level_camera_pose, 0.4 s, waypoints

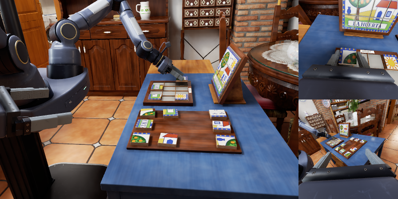R -204 193 419, 72 23 65, 64 14 -76, 110. L 142 375 1090, 79 60 -10, -13 0 -99, 55. Base. Camera 435, -2 41 91, 100 5 0
R449548355572523565564514424110 L535594523579560490487500401055 B500500500

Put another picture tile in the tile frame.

L536596525579560490487500401046
